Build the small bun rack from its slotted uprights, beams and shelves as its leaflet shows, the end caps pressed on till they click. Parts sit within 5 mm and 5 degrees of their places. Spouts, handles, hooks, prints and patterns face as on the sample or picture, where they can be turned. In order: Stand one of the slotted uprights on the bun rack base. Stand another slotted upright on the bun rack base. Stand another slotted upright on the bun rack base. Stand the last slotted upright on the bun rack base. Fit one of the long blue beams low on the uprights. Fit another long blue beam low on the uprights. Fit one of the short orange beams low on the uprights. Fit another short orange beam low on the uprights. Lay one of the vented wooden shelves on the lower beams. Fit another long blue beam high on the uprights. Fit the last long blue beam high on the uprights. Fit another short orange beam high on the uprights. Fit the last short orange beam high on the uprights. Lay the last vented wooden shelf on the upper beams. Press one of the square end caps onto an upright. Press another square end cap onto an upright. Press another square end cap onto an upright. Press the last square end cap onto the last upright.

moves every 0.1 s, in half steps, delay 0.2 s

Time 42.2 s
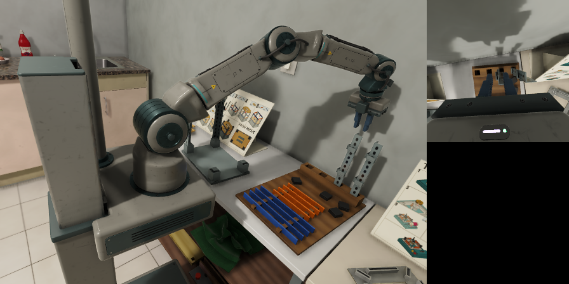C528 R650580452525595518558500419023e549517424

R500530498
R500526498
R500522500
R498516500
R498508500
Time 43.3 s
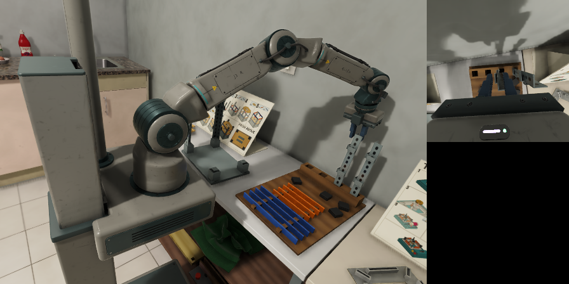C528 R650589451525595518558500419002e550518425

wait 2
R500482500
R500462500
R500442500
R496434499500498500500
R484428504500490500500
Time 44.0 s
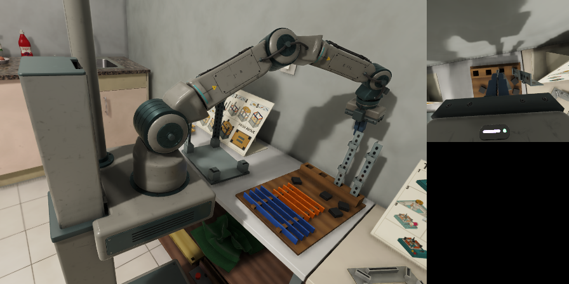C528 R650581452525595518558500419002e549517424

R465426510500480500500
R435434521500474500500
R409446531500470500500
R394462539500468500500
R393474543500466500500e421434504
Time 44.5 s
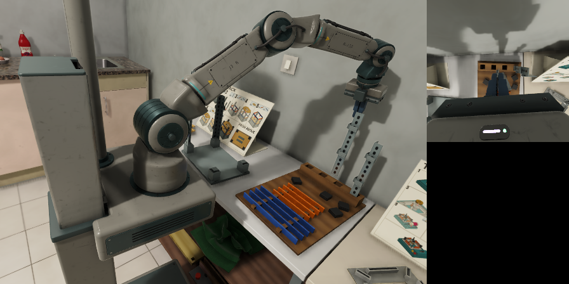C528 R638566455522595522571500430002e539504423

R394484547500468502500
R395488551498468502500
R395492553498468500500
R396498555500468500500
R396502557500468502500
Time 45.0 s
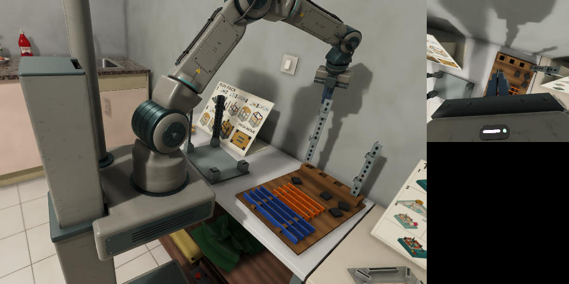C528 R611561468515595527588500453002e520489422

R398504556500468502500
R397506554500466500500
R397506550500468500500
R390502541500468500500
R388500530498468500500
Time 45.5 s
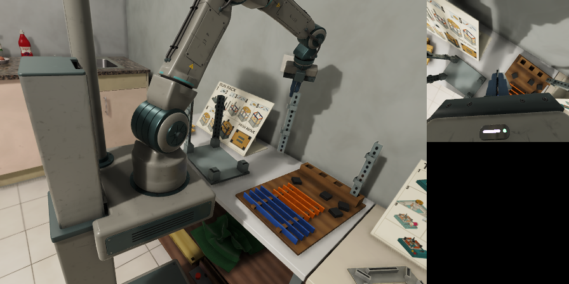C528 R581563483505595531599500483002e507482419

R386498505498468502500
R388494485500468502500
R391490463500468500500
R396488448500468500500
R401492436500466500500
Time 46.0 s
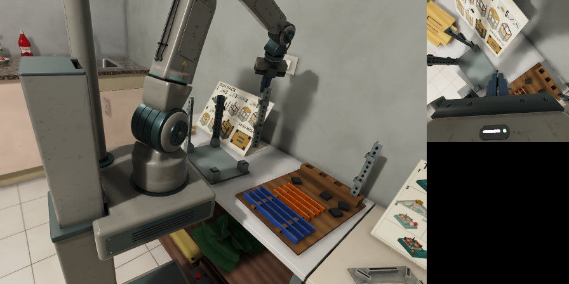C528 R555562482498595531600500509002e495475407

R406494429498466502500
R409498424498468502500
R411504424498468500500
R415518423500468500500
R420530428500470500500e466502430
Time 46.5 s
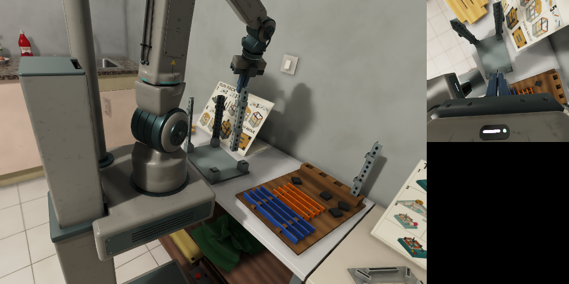C528 R528561462488595528591499540002e481471387

R440540442498476502500
R461546462498484502500
R481544482498492500500
R492536492
R497520497
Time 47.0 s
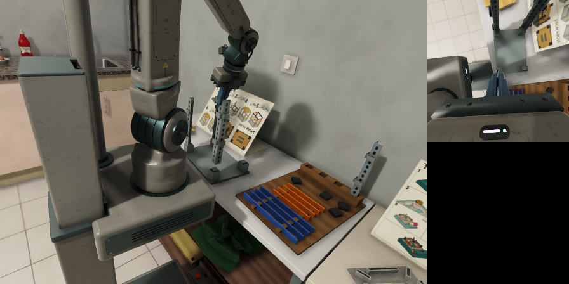C528 R516572451483595525584500554002e476471377

hold
hold
hold
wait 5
R502504502
R505510505
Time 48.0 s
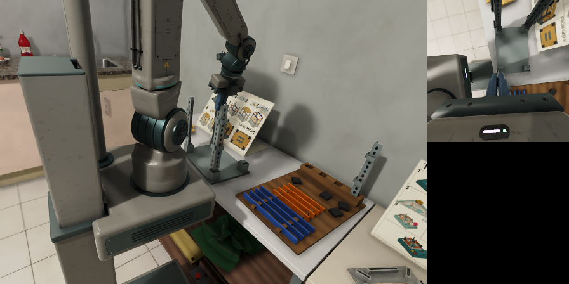C528 R516574451484595525584500554002e477471378

R505516505
R502516502
R500516500
R500514500
R500512502
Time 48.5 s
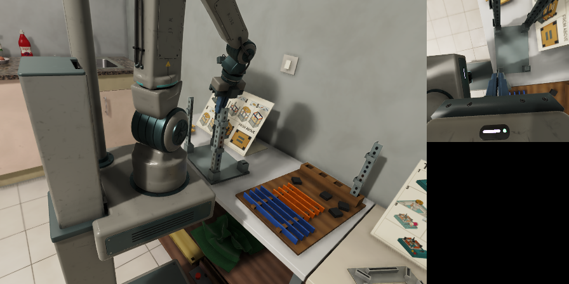C528 R517577451484595525584500554003e479470381

R500508500
R500504500502500500500
R500500500
hold
hold
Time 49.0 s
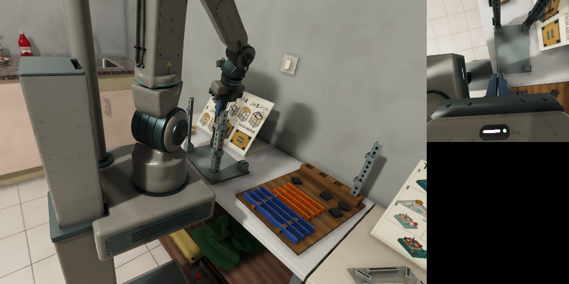C528 R517579451484595525584500554002e480470383

R500508498
R498518498
R497528497502502500500
R499530496
R500526498
R500520500
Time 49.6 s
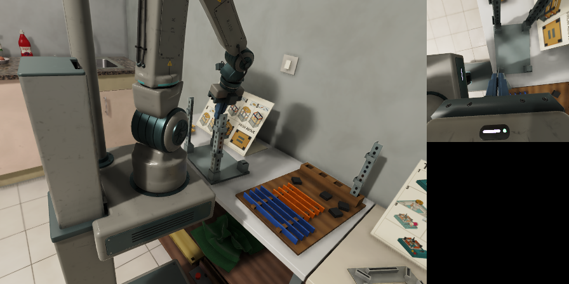C528 R517584451484595526585500553002e481471385

R500514500
R500510498
hold
hold
hold
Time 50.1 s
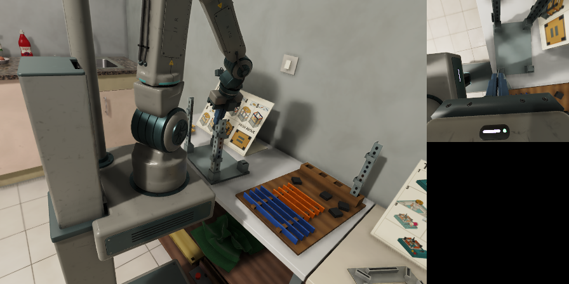C528 R517587450484595527585499553002e482471388

R498508500498500498521
hold
hold
hold
hold
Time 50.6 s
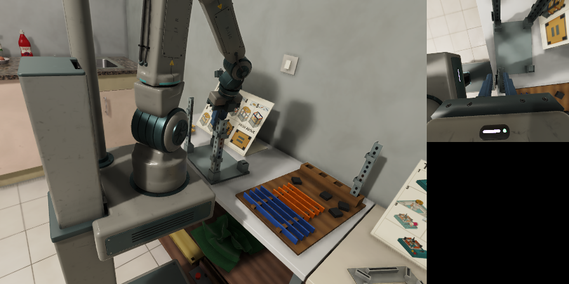C528 R516588451484595526585500553023e482471388

hold
hold
hold
hold
hold
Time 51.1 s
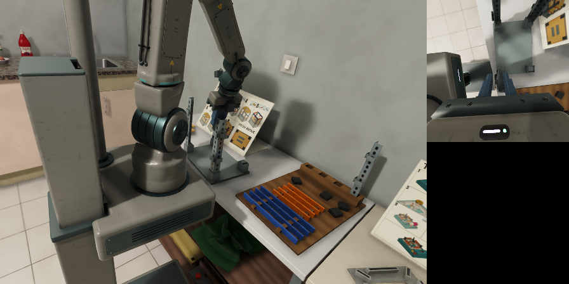C528 R516588450485595526585499553023e482471388

R500478500
R502456502500502500500
R508438506502506500500
R519434518502512502500
R539442538500520502500
